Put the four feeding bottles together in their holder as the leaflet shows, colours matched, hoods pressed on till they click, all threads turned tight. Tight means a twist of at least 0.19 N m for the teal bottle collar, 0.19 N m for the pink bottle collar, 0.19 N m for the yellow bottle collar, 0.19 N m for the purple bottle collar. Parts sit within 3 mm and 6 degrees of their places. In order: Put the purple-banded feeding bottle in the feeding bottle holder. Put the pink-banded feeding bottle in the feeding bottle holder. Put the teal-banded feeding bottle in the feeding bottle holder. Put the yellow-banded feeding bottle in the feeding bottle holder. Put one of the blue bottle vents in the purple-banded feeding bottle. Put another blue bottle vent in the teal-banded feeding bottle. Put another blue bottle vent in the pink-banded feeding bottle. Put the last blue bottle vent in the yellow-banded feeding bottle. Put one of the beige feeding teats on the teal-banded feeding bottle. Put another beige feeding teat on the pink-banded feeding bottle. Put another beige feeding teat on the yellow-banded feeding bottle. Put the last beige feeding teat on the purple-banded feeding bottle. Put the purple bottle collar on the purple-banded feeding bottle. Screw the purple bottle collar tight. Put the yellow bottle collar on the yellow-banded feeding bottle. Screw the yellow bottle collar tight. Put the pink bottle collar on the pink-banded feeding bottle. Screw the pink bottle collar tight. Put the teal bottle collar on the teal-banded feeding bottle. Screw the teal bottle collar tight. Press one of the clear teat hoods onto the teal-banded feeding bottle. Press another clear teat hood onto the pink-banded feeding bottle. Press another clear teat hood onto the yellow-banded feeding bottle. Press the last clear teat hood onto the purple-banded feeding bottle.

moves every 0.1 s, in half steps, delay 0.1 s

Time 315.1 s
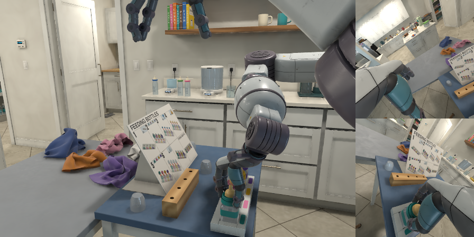C514 R537609433501600500461500592047t521524653i530591655m506591655e578521512 L497493401500600500596500471119t522514652i530370654m506370654e546503302

R501500502502500499500
hold
hold
R500500500t501516497i500490498m500494498e498490494
Rt500505500i500497500m500498500e496478493
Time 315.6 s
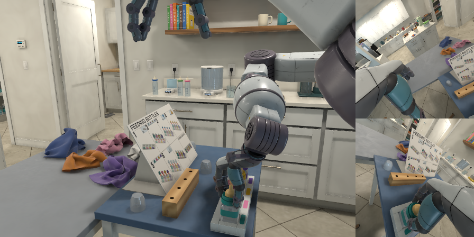C514 R537609433501600501461500592047t521524653i530591655m506591655e578520512 L497493401500600500596500471119t522514652i530370654m506370654e546503302

Rt500499500i500501500m500501500
hold
R500500500i500501500m500501500
R500498500500498500500t500499500i500501500m500501500
R502498499500480500500t500497500i500503500m500504500e503468503
R503498497500456500500t500493500i499508500m500508500
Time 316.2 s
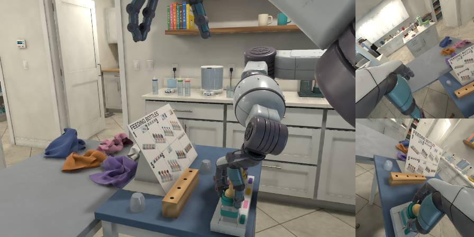C514 R537609433501600501456500590053t521521653i530593655m506594655e577516511 L496493401500600500596500471119t522514652i530370654m506370654e546503302

R503496497498430501500m500506500e522452534
R504500499497414500500t500497500i500504500e539474564
R503498500497404500500
R503500500497402500500e557474580
R503500500498402501500
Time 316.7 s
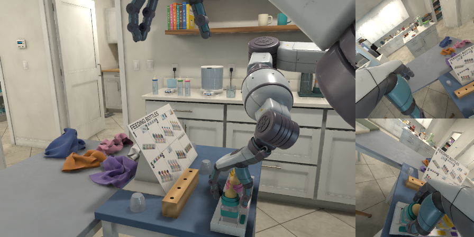C514 R537609432501600502411500546064t521516653i530600655m506600655e586507525 L497493401500600500596500471119t522514652i530370654m506370654e546503302

R503498500496402501500e565468573
R503498500496402501500e564462569
R503498500496402501500
R504502502496404498500e538446528
R501498502496408498500e515414493
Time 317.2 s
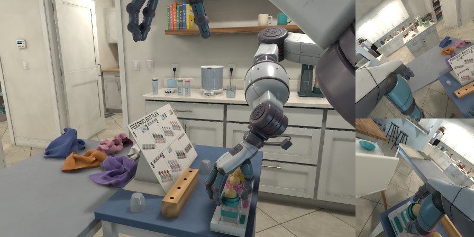C514 R538609432499600503407500463064t521516653i530600655m506600655e599496537 L497493401500600500596500471119t522514652i530370654m506370654e545504302

R500496503496422498500e499406464
R497494500496438498500e486404445
R500504500496462498500
hold
hold
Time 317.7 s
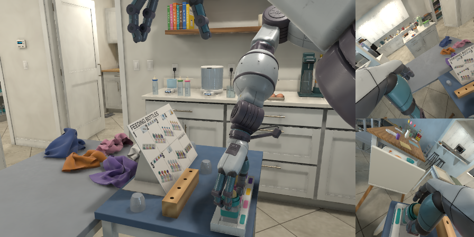C514 R538609433499600501440500420064t521516653i530600655m506600655e597479528 L497493400500600500596500471119t522514652i530370654m506370654e546503302

hold
R500498500500500500500
R500498500
Rt500502500i500499500m500498500
R500502500t500506500i500495500m500495500
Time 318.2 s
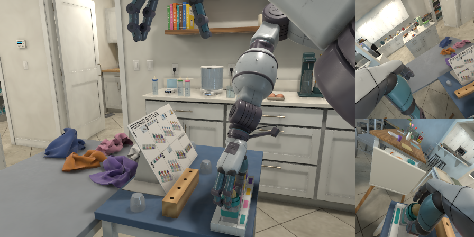C514 R538609433499600501440500420064t521516653i530600655m506600655e597478528 L497493401500600500596500471119t522514652i530370654m506370654e546503302

Rt500506500m500494500
Rt500505500i500495500m500494500
Rt500504500i500494500m500494500
Rt500504500i500494500m500494500
Rt500499500i500494500m500499499
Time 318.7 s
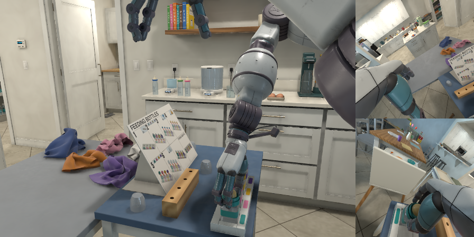C514 R538609433499600501440500420050t522522654i530592655m506592655e597478528 L497493401500600500596500471119t522514652i530370654m506370654e546503302

Rt500502499i500497499m500498499
R500502500t501512498i500493498m500496498
R500502497500516500500t501522496i499489497m500493498
R499502498500538500500t502524496i499487497m500492498
R498504501500562500500i499486497m500491498e528632575
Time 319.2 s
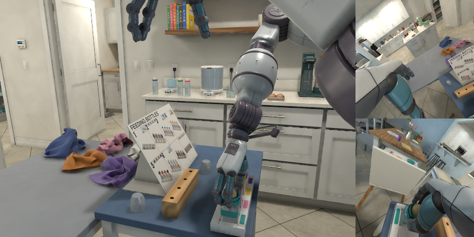C514 R538609432500600501434501425047t521523653i530589654m506591654e599488535 L497493400500600500596500471119t522514652i530370654m506370654e546503301

R496502501500580500500t503523496
R496500498501592502500e490598510
R496502498501598502500e470574483
R496502498503598503500
R497502500501598502500e441542437
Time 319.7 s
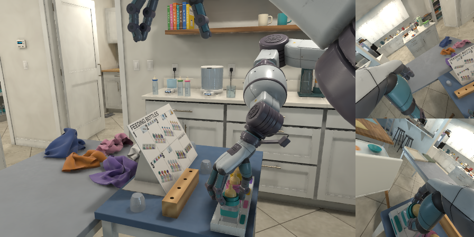C514 R537609433501600500400501496046t521523653i530589654m505591654e596511537 L497493401500600500596500471119t522514652i530370654m506370654e546503301

R498500501503586500500
R498500501503568500500
R500502500506542501500
R502500499503520500500
hold
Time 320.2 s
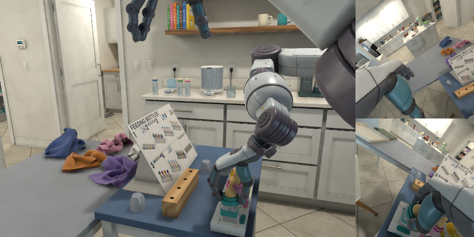C514 R537609433500600500410500544046t521523653i530589654m505591655e587517527 L497493401500600500596500471119t522514652i530370654m506370654e546503302

hold
R500500500t501515498i500491499m501494499
Rt500503500i500498500m500499500
Rt500499500i500501500m500501500
R500500500
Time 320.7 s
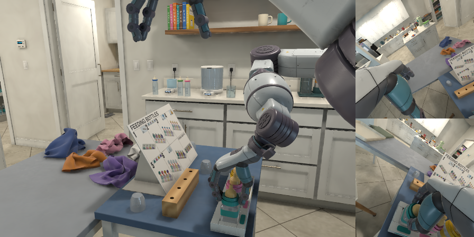C514 R537609433500600500411500545050t521521653i530591655m505592655e587517527 L497493401500600500596500471119t522514652i530370654m506370654e546503302

Rt500499500i500501500m500501500
R500500500500496500500m500501500
R502498499500480500500t500497500i500504500m500504500e510484512
R503498500500458500500t500493500i500509500m500508500
R504496502500432500500t500494500m500506500e542468548
R504498502500414500500t500498500i500505500
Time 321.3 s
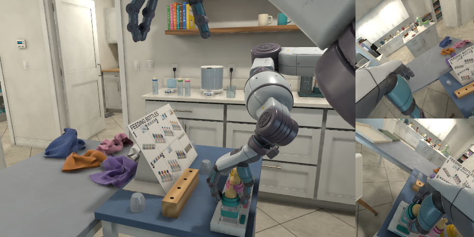C514 R537609432501600501404500527061t521517653i530597655m505598655e591513532 L496493401500600500596500471119t522514652i530370654m506370654e546503301

R504498502497404500500i500501500e559460560
R504500502497402500500
R501498502497404500500e537436527
R503500500496408498500
R501496502496420498500e503414485
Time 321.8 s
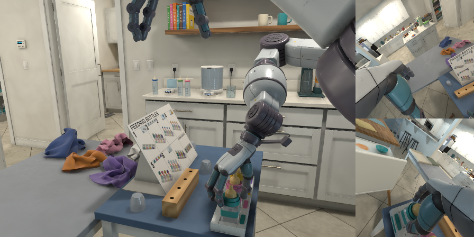C514 R538609433500600503419501441063t521516653i530600655m505600655e601499540 L497493401500600500596500471119t522514652i530370654m506370654e546503301

R500498503496438498500
R497498503497464500500
Re494460479
R500500500499498498500
hold
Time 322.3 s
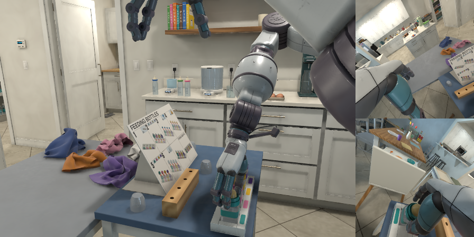C514 R538609433499600501440501420063t521516653i530600655m505600655e599486534 L496493401500600500596500471119t522514652i530370654m506370654e546503302

R503504500499500498500
R500500500
hold
hold
hold
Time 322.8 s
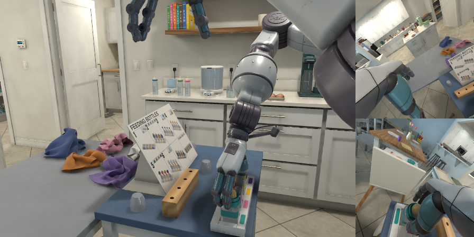C514 R538609433500600501440500420063t521516653i530600655m505600655e599486534 L496493401500600500596500471119t522514652i530370654m506370654e545503302

R500502500t500502500i500499500m500498500e504516512
Rt500505500i500495500m501494500e504524515
Rt500505500
Rt500505500i500495500m500494500
Rt500504500i500495500m500494500
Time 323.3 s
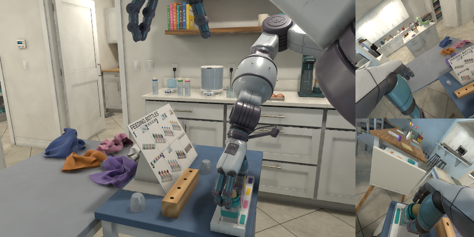C514 R538609433499600501440500420054t521520653i530596655m506594655e600489536 L497493401500600500596500471119t522514652i530370654m506370654e546503301

Rt500504500i500495500m500494500
Rt500499500i500495500m500499500
R501500502500504500500i500499500m500500499
R502502499500522500500t500509498i500496499m500496498
R502504499500546500500t501519497i500491498m500493498
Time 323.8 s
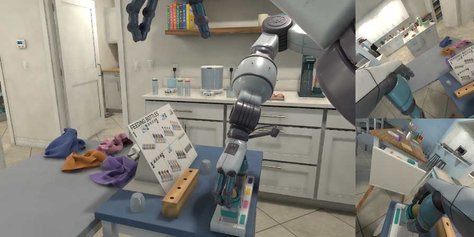C514 R538609433500600501435501424050t521521653i530591655m506591655e601493538 L497493401500600500596500471119t522514652i530370654m506370654e546503301

R499504498500568500500t502525495i500486497m500490498e516608539
R496502501501582502500t503523496
R496502498501592502500m500489498e481578492
R496502498501602502500i499486497
R496502498501598502500e446548446
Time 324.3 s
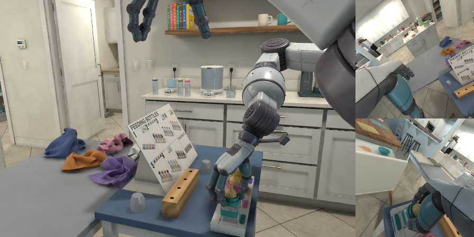C514 R538609433501600500403501476047t521523653i531590654m505591655e600515541 L497493401500600500596500471119t522514652i530370654m506370654e545503302

R497502500504582502500
R499502498504562502500
R500502500503548500500e465518457
R500502500503540500500
R500500500503538500500
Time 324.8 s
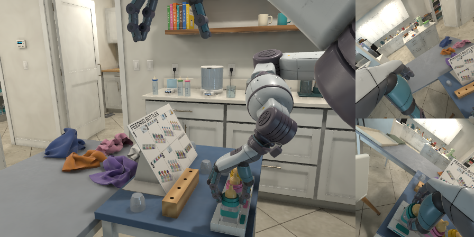C514 R537609433500600500406500535046t522523653i530590654m505590655e590522531 L497493401500600500596500471119t522514652i530370654m506370654e546503302

R500502500502538499500
R498502501502538499500e475514466
R501502502502532499500
R501502502503524500500
R501502502502518499500t508523496i499488498
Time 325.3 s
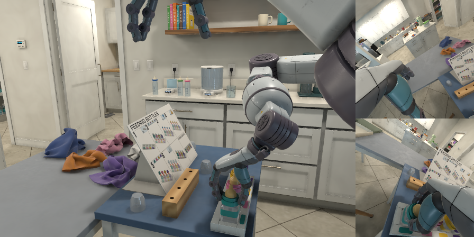C514 R537609432500600500421500562046t516523653i531588654m506592655e585525524 L496493401500600500596500471119t522514652i530370654m506370654e545503302

R501500502500496500500 L501500502
Rt511523496
hold
hold
hold
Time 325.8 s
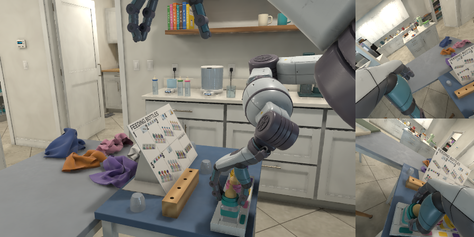C514 R537609433500600500420500560046t518523653i531588655m505591655e586525525 L497493401500600500596500471119t522514652i530370654m506370654e546503302

R501498502t506515498i498492498m501493498
Rt502504500i500498500m500498500
Rt500499500i500501500m500501500
hold
Rt500499500i500501500m500501500
Ri500501500m500501500
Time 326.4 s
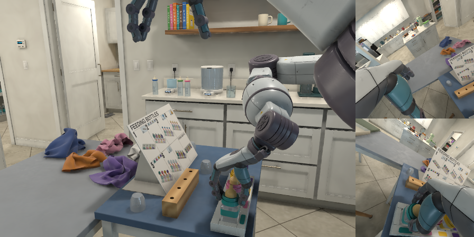C514 R537609433500600500420500560050t518521653i532590655m505593656e586525525 L497493401500600500596500471119t522514652i530370654m506370654e545503302

R499498498t500497500i500504500m500504500
R499494498t502494500i499509500m500507499
R500472500t503492500i499512500m500509499e500480503
R498450501t503491500i499511500m500509499e502466506
R492438499t502495500e502462506
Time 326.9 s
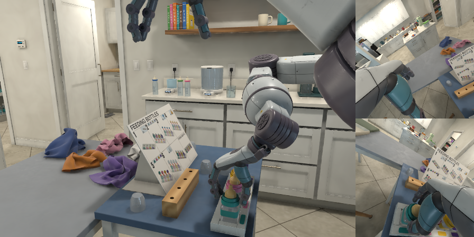C514 R537605433500600500420500560066t520514653i531601655m505601655e586522525 L496493401500600500596500471119t522514652i530370654m506370654e545504302

R477440501i499503500e501466502
R448454506e497472497
R419468514e496476495
R398488524499498498500e496488495
R392504532498494501500e499498498
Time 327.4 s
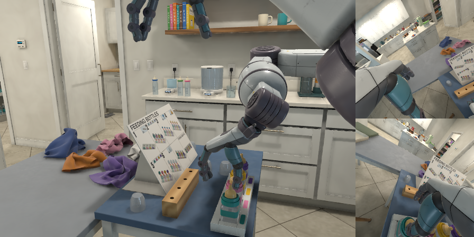C514 R525594434501600500420500560075t521510653i530605655m505606655e585515524 L497493401500600500596500471119t522514652i530370654m506370654e545504302

R392520539498488501500e503508503
R395528545500484503500e504514505
R397536548500482503500e504520505
R400542548500482503500e501524502
R400542548500482503500e499526498
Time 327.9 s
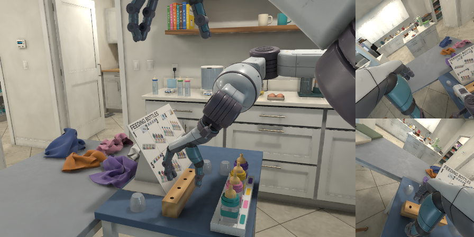C514 R498600444502600500414501551075t521510653i530605655m505606655e585519524 L497493401500600500596500471119t522514652i530370654m506370654e546503301

R400542548500480503500e495526494
R400544545500480503500e491530486
R399542544498482504500e488530479
R407540537498486504500e484532471
R420544534e482534468
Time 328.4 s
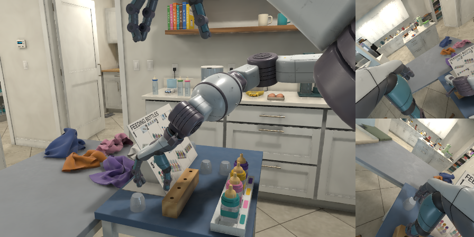C514 R472610455502600500407501536075t521510653i530605655m505606655e582525519 L497493401500600500596500471119t522514652i530370654m506370654e546503302

R447544520500496503500e486532473
R472542513e492528484
R490526503e501516494
hold
hold
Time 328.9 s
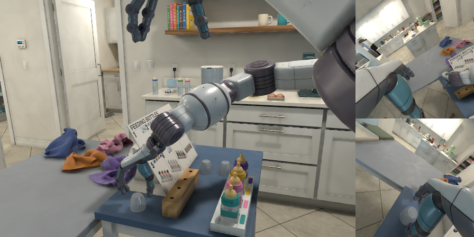C514 R463618459501600500406501534075t521511653i530605655m505606655e580530514 L496493401500600500596500471119t522514652i530370654m506370654e545503302

hold
hold
hold
R497520497t500502500i500499500m500498500
R498538494501500502500t500506500i500496500m500495500
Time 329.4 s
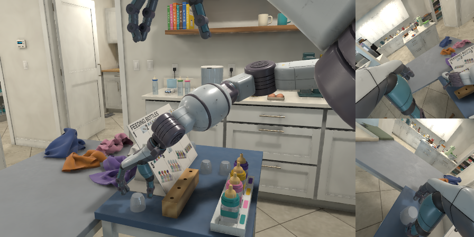C514 R463618459500600500406500534075t521511653i530605655m505606655e580531514 L496493401500600500596500471119t522514652i530370654m506370654e545503302

R498546494
R497534497t500505500i500496500m500495500
R499520498t500504500i500495500m500495500
Ri500495500m500495500
Rt500503500i500495500m500495500
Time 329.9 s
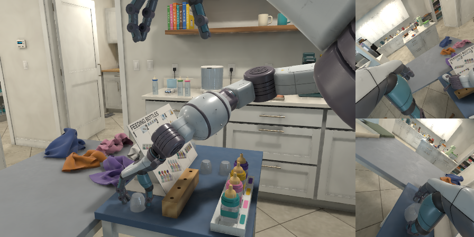C514 R462627458500600501406500534061t521518653i530599655m505598655e579536512 L496493401500600500596500471119t522514652i530370654m506370654e546503302

Rt500504500i500495500m500495500
Ri500495500m500495500
R500500500t500504500i500494500m500495500
Rt500504500i500494500m500495500
Rt500504500i500494500m500495500
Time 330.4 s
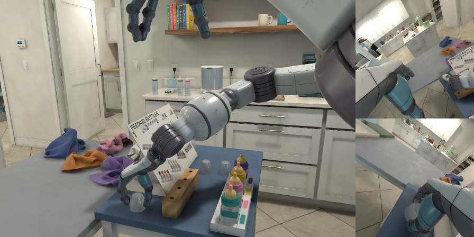C514 R462627458500600501406500534048t521522653i530591655m506591655e579536512 L497493401500600500596500471119t522514652i530370654m506370654e546503302

Rt500499500i500494500m500495500
Rt500503499i500497499m500499499
Rt501511498i500494498m500498499
Rt501519497i500492498m500497499
Rt501519497i500490498m501495499
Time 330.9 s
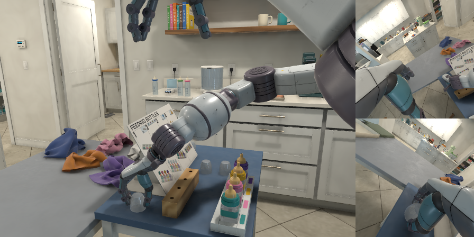C514 R462627458500600501406500534043t522524653i530587654m505588654e579536512 L497493401500600500596500471119t522514652i530370654m506370654e546503302

Rt501518497i500488498m501494499
Rm501493498
R504486499e498486504
R509460498t501518497m500493498e503470513
R525434493e510458528
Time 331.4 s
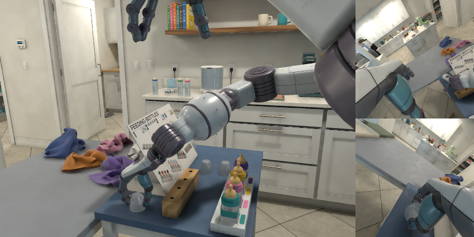C514 R463623458500600501406499534042t522525653i530587655m506588655e579533513 L496493401500600500596500471119t522514652i530370654m506370654e545504302

R549422484500500503500e519452542
R572424475501500504500e525450549
R585428472501500504500e530452550
R593434468503500503500e528458544
R594438467503500503500e527460540
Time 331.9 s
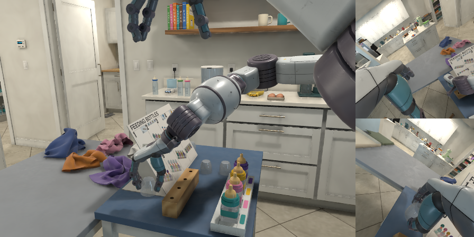C514 R478606453495600501406495534042t522525653i530587655m506588655e586522525 L497493401500600500596500471119t522514652i530370654m506370654e546503302

R596444463503500503500e524464532
R592440461503500503500e520464525
R594446460504498505500e516466520
R601458459504498505500e514474517
R606472460503500503500e511482514
